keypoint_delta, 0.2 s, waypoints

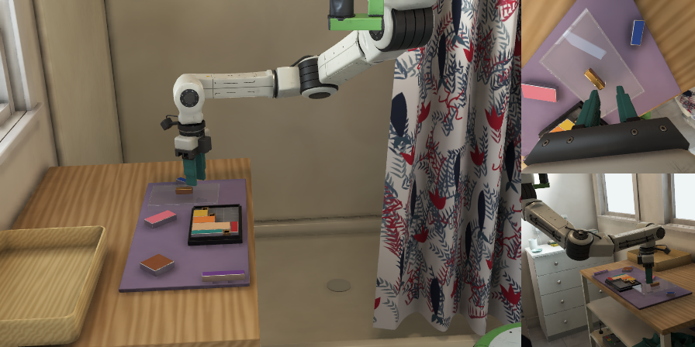R -193 722 1704, 0 100 0, 45 0 89, 31. Base. Camera 792, -1 39 92, 100 4 0

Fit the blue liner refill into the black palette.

R477501549492501504502501498 B500500500
